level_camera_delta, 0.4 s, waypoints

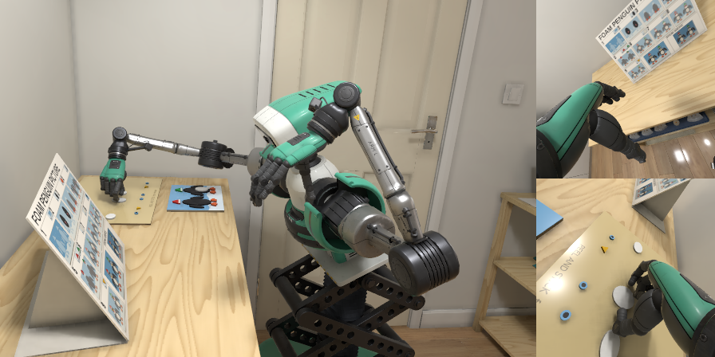R -473 550 1434, 0 100 -1, 9 -1 -100, 27, tips 16 18 106, 16 76 108, 7 44 74, -10 40 66, -22 40 59. L 50 289 828, -1 100 0, 95 1 31, 96, tips 15 12 123, 21 -106 124, 4 -106 125, -13 -107 122, -28 -104 102. Base. Camera 561, 2 29 96, 100 -7 0

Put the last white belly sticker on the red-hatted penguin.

R500508500500500500501t500500500i500501501m500500500r500500500l500500500 L500500500 B500500500
